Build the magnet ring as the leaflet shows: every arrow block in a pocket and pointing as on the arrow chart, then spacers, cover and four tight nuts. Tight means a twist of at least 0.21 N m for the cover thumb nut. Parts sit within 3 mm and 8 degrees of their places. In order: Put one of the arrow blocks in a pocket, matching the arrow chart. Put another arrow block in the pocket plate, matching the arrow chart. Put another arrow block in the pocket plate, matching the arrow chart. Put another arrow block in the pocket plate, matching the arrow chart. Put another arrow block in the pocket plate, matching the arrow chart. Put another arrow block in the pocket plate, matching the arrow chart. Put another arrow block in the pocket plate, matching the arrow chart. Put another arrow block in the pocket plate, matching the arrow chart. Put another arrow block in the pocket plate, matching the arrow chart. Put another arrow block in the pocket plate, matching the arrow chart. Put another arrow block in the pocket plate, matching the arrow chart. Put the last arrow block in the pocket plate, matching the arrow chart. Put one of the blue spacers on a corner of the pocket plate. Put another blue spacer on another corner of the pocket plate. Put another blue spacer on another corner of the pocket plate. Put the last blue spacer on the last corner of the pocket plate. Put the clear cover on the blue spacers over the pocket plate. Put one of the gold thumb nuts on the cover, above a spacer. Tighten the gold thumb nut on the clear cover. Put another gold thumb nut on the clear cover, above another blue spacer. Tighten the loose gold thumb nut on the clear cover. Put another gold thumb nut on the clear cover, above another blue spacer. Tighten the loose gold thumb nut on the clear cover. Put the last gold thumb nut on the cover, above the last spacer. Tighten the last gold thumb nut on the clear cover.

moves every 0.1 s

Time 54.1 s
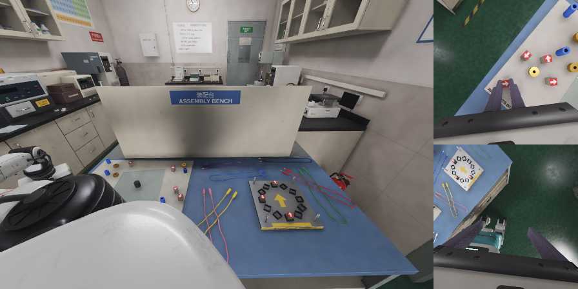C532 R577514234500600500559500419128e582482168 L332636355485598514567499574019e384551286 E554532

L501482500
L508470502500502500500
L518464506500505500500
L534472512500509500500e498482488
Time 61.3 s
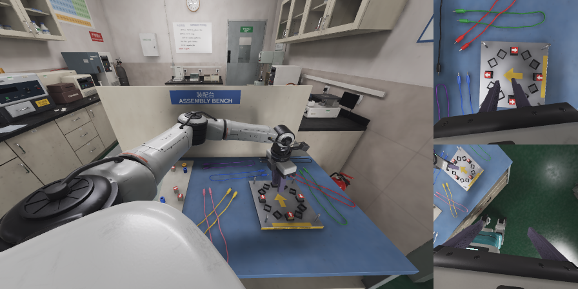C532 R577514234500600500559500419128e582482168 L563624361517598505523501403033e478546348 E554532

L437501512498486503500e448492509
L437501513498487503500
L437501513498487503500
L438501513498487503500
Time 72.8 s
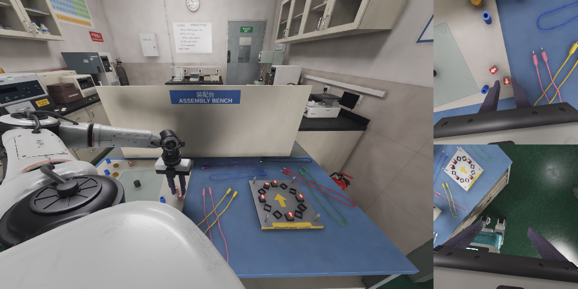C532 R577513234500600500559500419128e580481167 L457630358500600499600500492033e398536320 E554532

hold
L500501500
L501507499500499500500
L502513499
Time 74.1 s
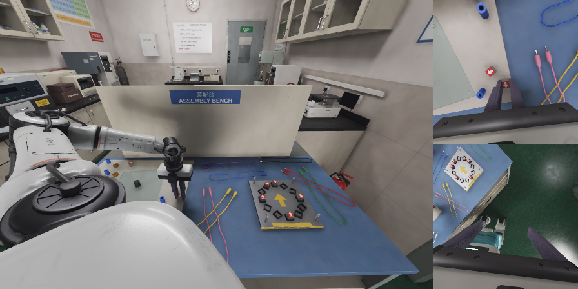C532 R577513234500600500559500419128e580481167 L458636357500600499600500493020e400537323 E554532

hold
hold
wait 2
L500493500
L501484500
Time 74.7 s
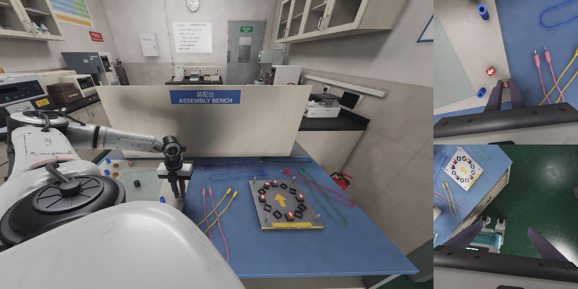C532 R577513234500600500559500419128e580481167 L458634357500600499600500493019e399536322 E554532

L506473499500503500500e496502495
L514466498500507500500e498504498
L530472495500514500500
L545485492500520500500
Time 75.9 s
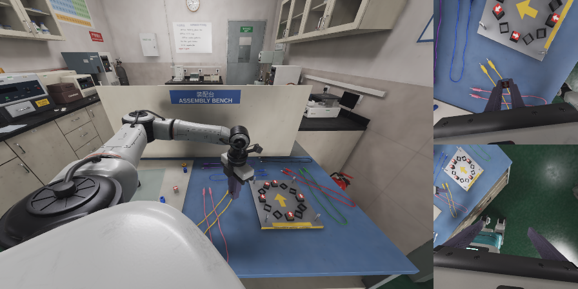C532 R577513234500600500559500419128e580481167 L516621348499600500553500415019e441546348 E554532

L558500491500527499500e556500508
L558498491500527499500e556502503
L559499490500527499500e556503498
L559500491501527499500
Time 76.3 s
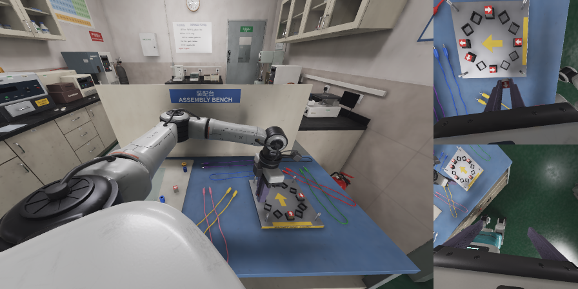C532 R577512234500600500559500420128e580481168 L545620343500600500509500400019e468545350 E554532

L559500491501527499500
L558500491501527499500
L557499491500526499500
L553500491500524499500
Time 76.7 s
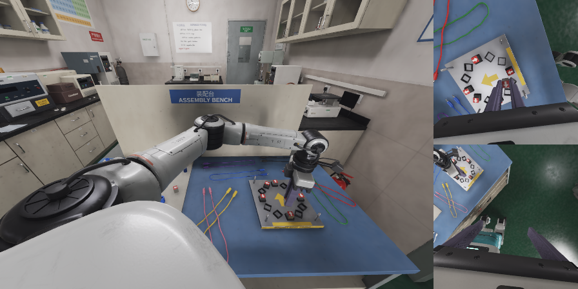C532 R577513234500600500559500419128e580481168 L571620339499600499468499405019e493546342 E554532

L542505494501519499500
L530510497501514499500
L516514499500508499500
L505513500
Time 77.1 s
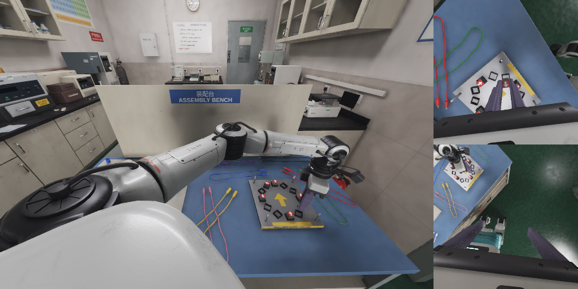C532 R577513234500600500559500419128e580481168 L582625337500600500452500413019e507549334 E554532

L500508501
hold
hold
hold
Re502496498 L499503500
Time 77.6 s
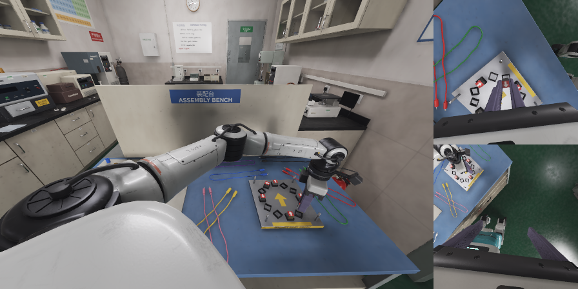C532 R577513234500600500559500419128e580481168 L582626337500600500452500412019e507550333 E554532

L499507500
L500510500
L500511500
L500509500
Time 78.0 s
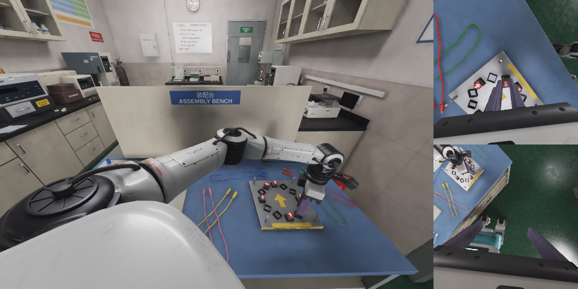C532 R577514234500600500559500419128e581481167 L581631337500600500452500412019e507552333 E554532

L500508499
L499508500
L499507501
L499504501
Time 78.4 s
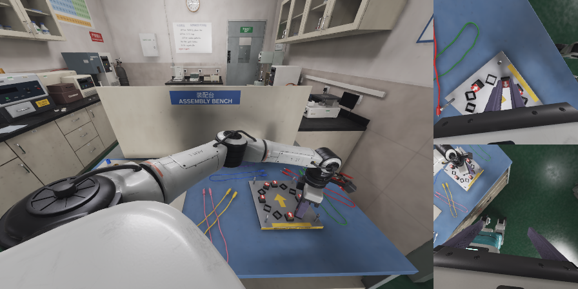C532 R577514234500600500559500419128e581481167 L582634337500600500452500412019e507554332 E554532

hold
hold
L500500500500500500500
hold
hold
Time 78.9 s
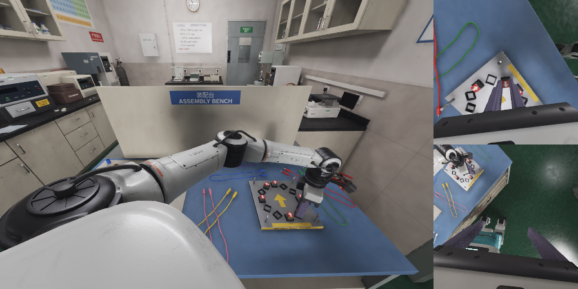C532 R577514234500600500559500419128e581481167 L582634337500600500452500412019e507554332 E554532

hold
L500500500500500500514
L500500500500500500508
hold
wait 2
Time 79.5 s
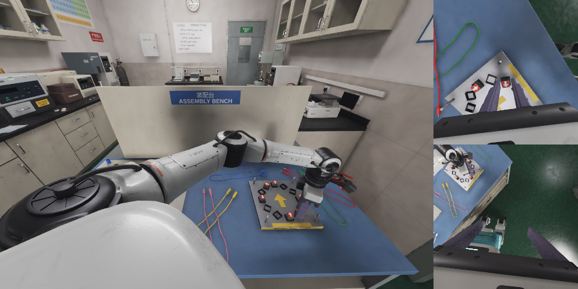C532 R577514234500600500559500419128e581481167 L582634337500600500452500412032e507554332 E554532

L500495500
L499488501500500500506
L492481502500499500500
L483478503500496500500
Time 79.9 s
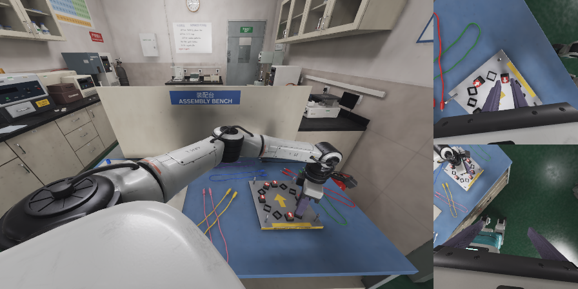C532 R577514234500600500559500419128e580481167 L580630337500600500452500412027e505551334 E554532

L468484505500492500500
L453494507500489500500
L444500509500487501500
L440501509499486501500
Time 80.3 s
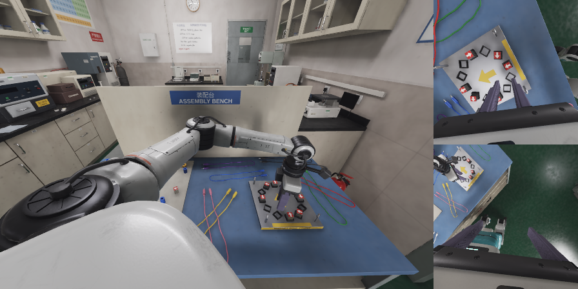C532 R577514234500600500559500419128e581481167 L558625341501600501469501405033e487549345 E554532

L439500509499485501500
L439500509499485501500
L439501509499485501500
L439501509499485501500
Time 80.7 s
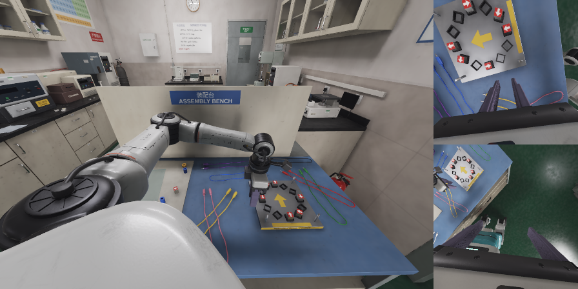C532 R577514234500600500559500419128e581481167 L532625345501600501491501400033e460548350 E554532

L439501509499486501500
L439501509499486501500
L439501509500485501500
L439500509500485501500
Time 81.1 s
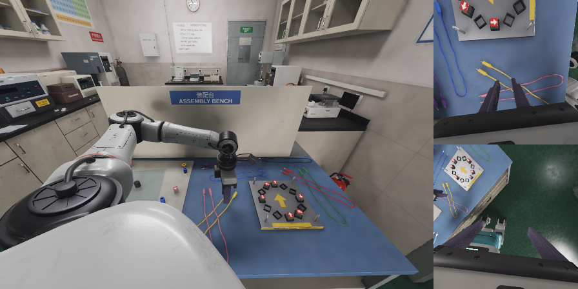C532 R577514234500600500559500419128e581481167 L505626348501600501513501401033e434545346 E554532

L440500510499486501500
L440500509499486501500
L440500508500486501500
L439500507500485500500e454489463
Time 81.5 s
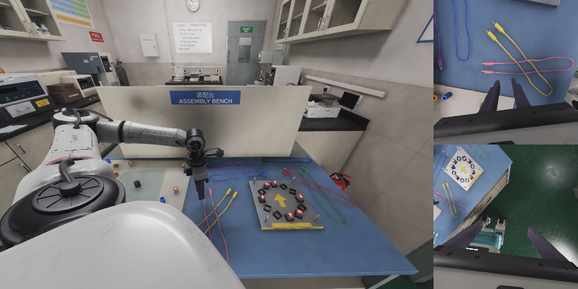C532 R577514234500600500559500419128e581481167 L478625352500600501535501406033e411540333 E554532

L439501506499485500500
L440500505499486500500
L439500504500486501500
L439500502500486501500e474491458
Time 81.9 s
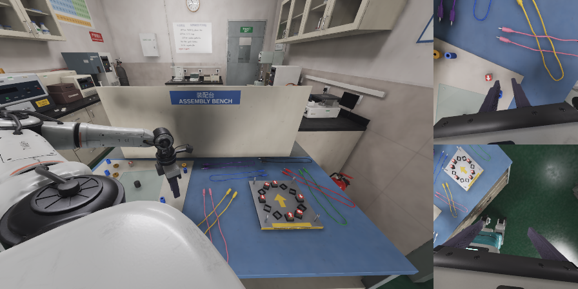C532 R577514234500600500559500419128e581481167 L451625354501600500555500416033e394534315 E554532

L439500501500486501500e479493460
L440500501500486501500e483493462
L439500500500485501500e486495463
L439500499500485500500
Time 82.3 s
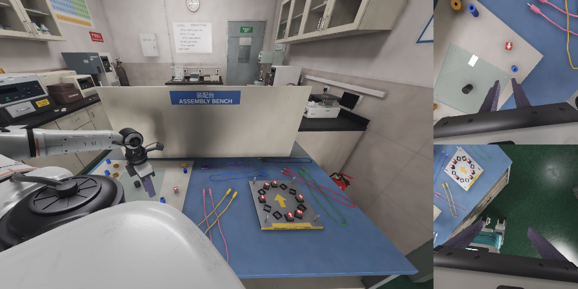C532 R577514234500600500559500419128e581482167 L424626354500600500572500431033e386532297 E554532

L440500499500486500500
L439501499500486501500
L439500499500486501500e496501480
L439500499500486501500e497504484
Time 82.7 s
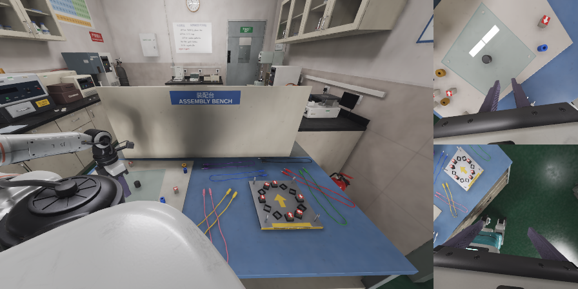C532 R577514234500600500559500419128e581481167 L400626354501600500584500445033e383531286 E554532

L440500499500485501500e498504489
L440500499500485501500e498507493
L439500499500486500500
L439501499500486500500
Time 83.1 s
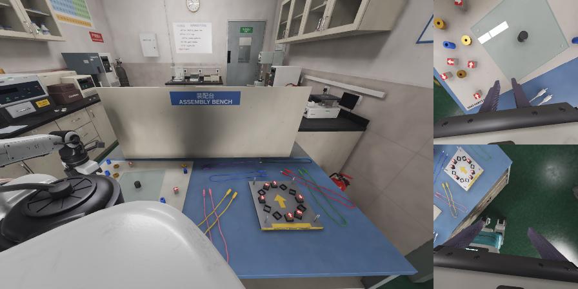C532 R577515234500600500559500420128e581482167 L373626353501600500594499466033e382535283 E554532

L441500500500486501500
L443500500500487502500
L453503500500489501500
L465507500500492501500e503515515
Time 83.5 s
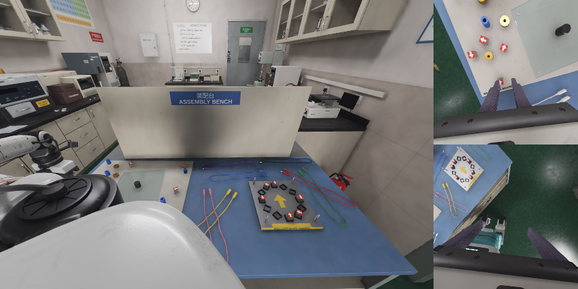C532 R577515234500600500559500419128e581482167 L348627353501600500599499487033e383539289 E554532

L480510501500495502500e503513510
L492512502
L498509501
hold
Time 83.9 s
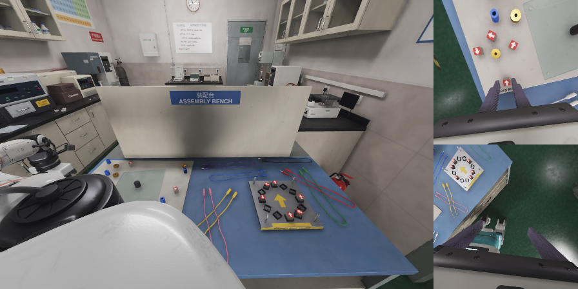C532 R577514234500600500559500419128e581481167 L344631353500600500599500489033e384543293 E554532

hold
hold
L501507498
L501513496500499500500
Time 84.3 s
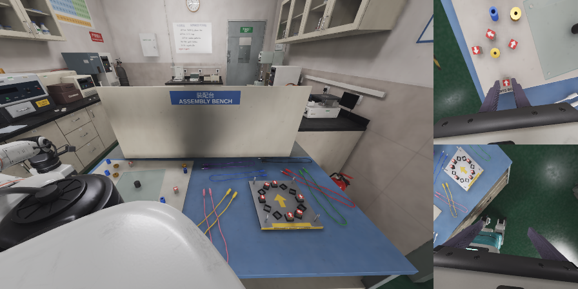C532 R577514234500600500559500419128e581481167 L344633352500600500599500490033e384544292 E554532

L500515498
L500513500
L501508500
hold
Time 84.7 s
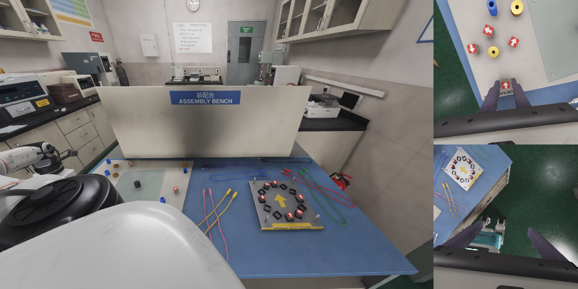C532 R577514234500600500559500419128e581481167 L344637352500600500600500490033e384546292 E554532

hold
L500499500500500500467
hold
hold
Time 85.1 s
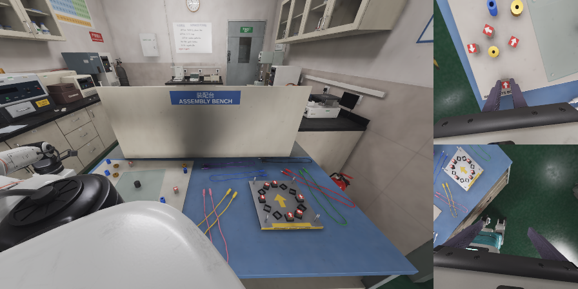C532 R577514234500600500559500419128e581481167 L344637352500600500600500490020e384546292 E554532

hold
hold
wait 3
L499493500
L501484500
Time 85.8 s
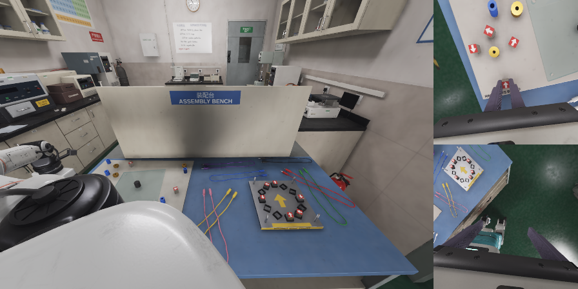C532 R577514234500600500559500419128e581481167 L344635352500600500600500490019e384546292 E554532

L507472499500502500500
L516465499500505499500
L532473499500509499500e497479479
L547485498500512500500e497484477
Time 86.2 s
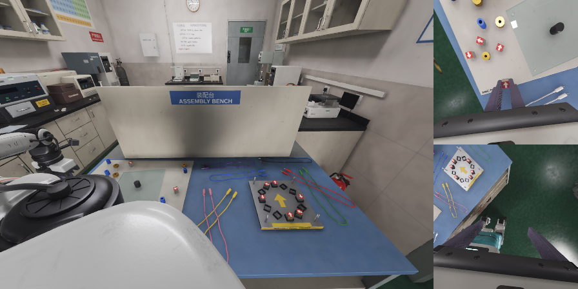C532 R577514234500600500559500419128e581481167 L355623351499600500598501480019e383536286 E554532

L555494498500515500500
L559498498500516499500
L561500498500516498500
L562500498500517498500e501493498
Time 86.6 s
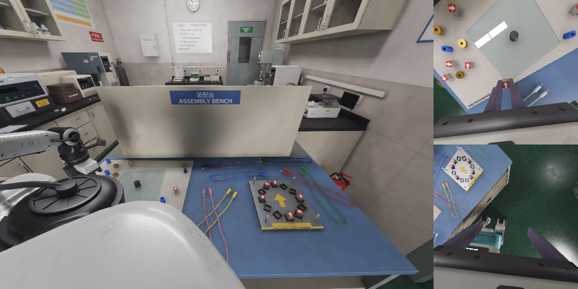C532 R577514234500600500559500419128e580481167 L381622350499600501590501457019e383529279 E554532

L561500497499517499500e501495503
L561500498499516499500e501496508
L561501498500516499500e501499511
L561501498500517499500e502499516
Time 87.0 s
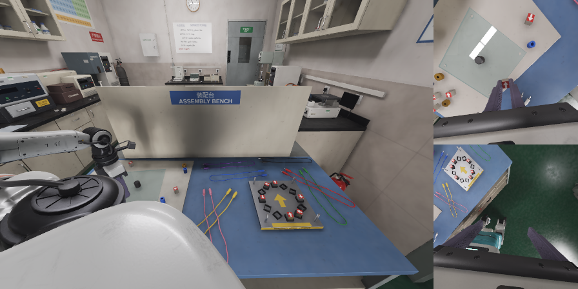C532 R577514234500600500559500419128e581481167 L407622349500600501577501436019e383528282 E554532

L561500498500517499500e503500521
L561500497499516500500e505504529
L560500497500516500500
L560499498500516499500
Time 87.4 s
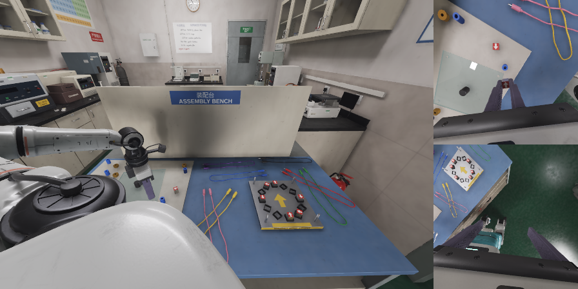C532 R577514234500600500559500419128e581481167 L434622348499600501558501418019e386528294 E554532

L561499498500517499500
L561500497500517499500e518512544
L560500497500516499500e523515545
L560500498500516500500e529515548
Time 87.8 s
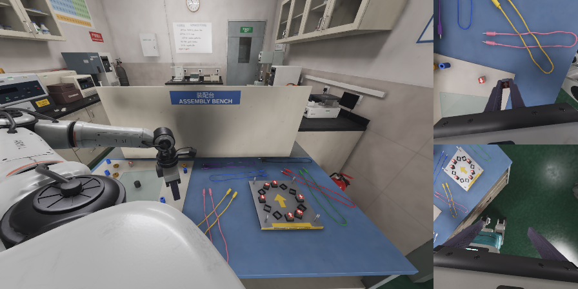C532 R577514234500600500559500419128e581481167 L461622347500600501535501406019e394533314 E554532

L561500497500517500500
L561499498500517499500
L560500498500516499500
L560500498500516499500
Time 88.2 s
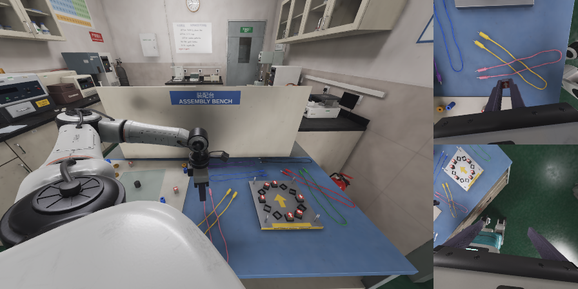C532 R577514234500600500559500419128e581481167 L485622346500600500514500401019e412540334 E554532

L560500498500516500500
L560499498500516499500
L560499497500517499500
L561499497500517499500
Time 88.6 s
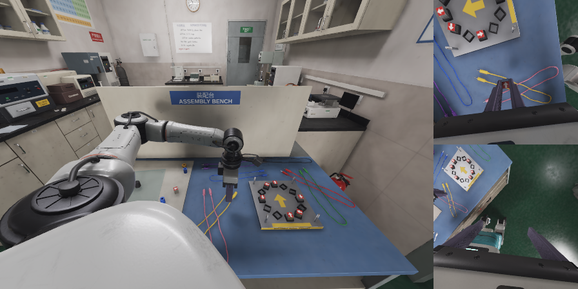C532 R577514234500600500559500419128e581481167 L515622345500600500485500401019e437546347 E554532

L561499497501516499500e560507511
L560500498501516499500e560504506
L558500498501516499500e558504501
L555500498500515499500e553503497
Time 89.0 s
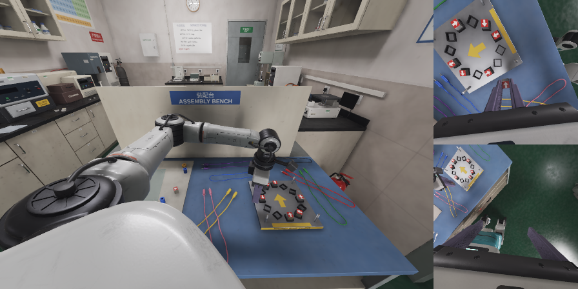C532 R577514234500600500559500419128e581481167 L538622344500600500464500407019e463549350 E554532

L544504499500512499500
L531509500501509499500
L516513500
L505513500
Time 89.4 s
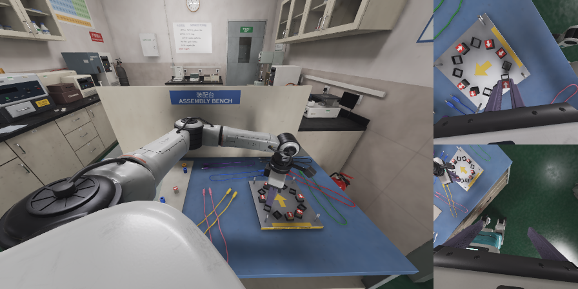C532 R577514234500600500559500419128e580481167 L553626343500600500451500413019e478550348 E554532

L500508500
L499502501500500500500
hold
L500500500
hold
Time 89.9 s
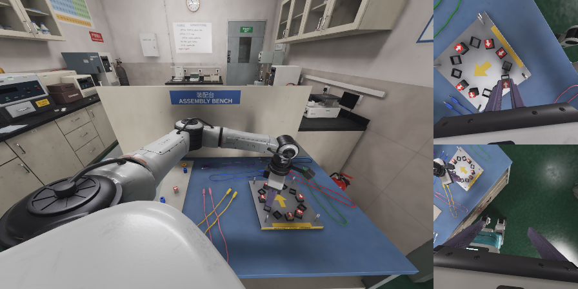C532 R577514234500600500559500419128e580481167 L553627344500600500451500413019e478551348 E554532

L500503500
L500507501
L500510501
L500510501
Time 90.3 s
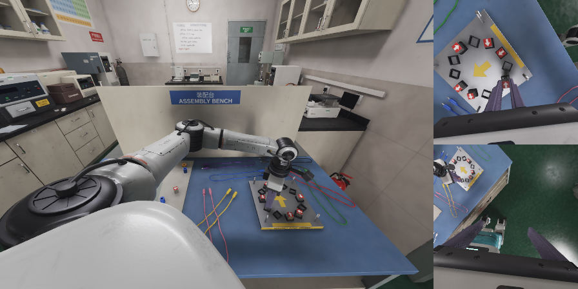C532 R577514234500600500559500419128e580481167 L553629344500600500452500413019e478552347 E554532

L500509500500501500500
L500508500
L500507500
L500506500
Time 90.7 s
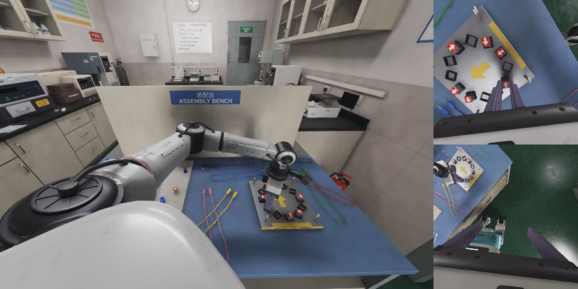C532 R577514234500600500559500419128e580481167 L553634344500600500451500413019e478554347 E554532

L500504500
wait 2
L500500500500500500514
L500500500500500500508
hold
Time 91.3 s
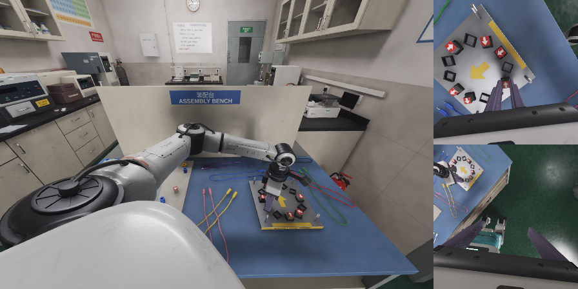C532 R577514234500600500559500419128e580481167 L553635344500600500451500413019e478555347 E554532

hold
hold
hold
L500499500
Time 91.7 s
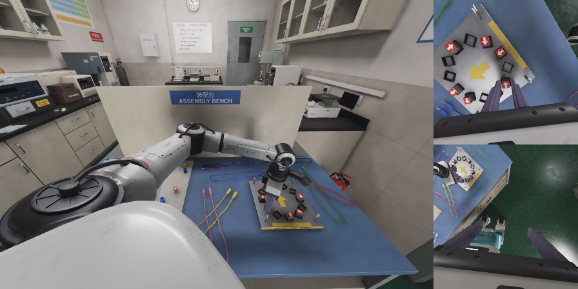C532 R577514234500600500559500419128e580481167 L553635344500600500451500413027e478555347 E554532

L500492500
L499484500500499500506
L492477501500496500500
L482475503499492500500
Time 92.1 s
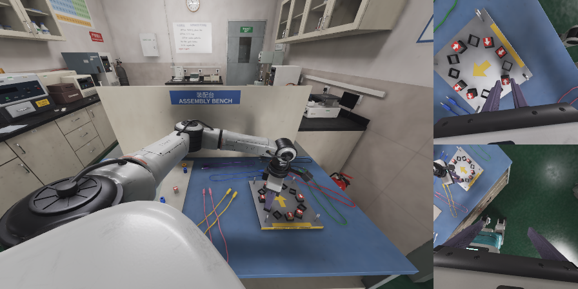C532 R577514234500600500559500419128e580481167 L551628344500600500453500412027e476552348 E554532

L466484506499485499500
L451494508499479499500
L442499509499476499500
L441500509499475499500
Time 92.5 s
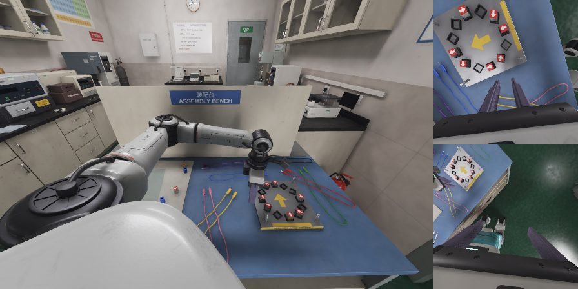C532 R577514234500600500559500419128e581481167 L532624347503600500480500402033e455549350 E554532

L441501509500474499500
L440500510500474499500
L440500510500474499500
L440500510500475499500
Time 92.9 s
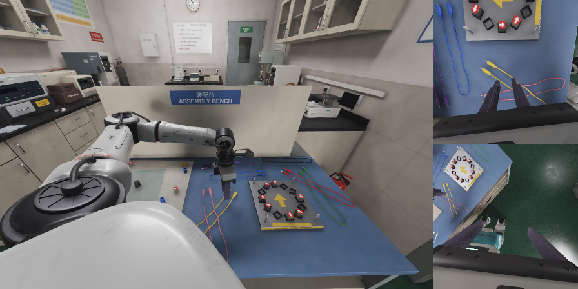C532 R577514234500600500559500419128e581481167 L505624352505600502521501402033e428545344 E554532

L440500510500475499500
L440500510500474498500
L440500510500474499500
L440500510501475499500e462485462
